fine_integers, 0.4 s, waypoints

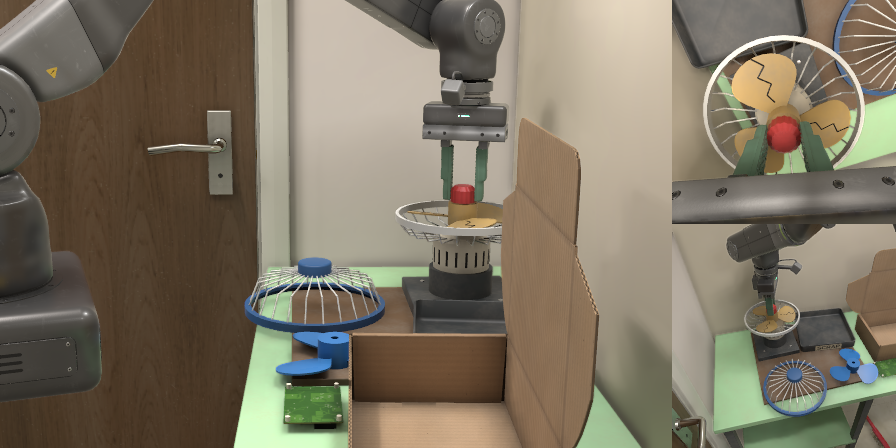R 686 101 172, 0 0 -100, -82 57 0, 32. Camera 104 -1015 416, 33 92 -23, 94 -33 0
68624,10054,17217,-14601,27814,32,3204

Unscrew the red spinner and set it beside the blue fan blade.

68597,10024,17232,-25107,18861,-11,0
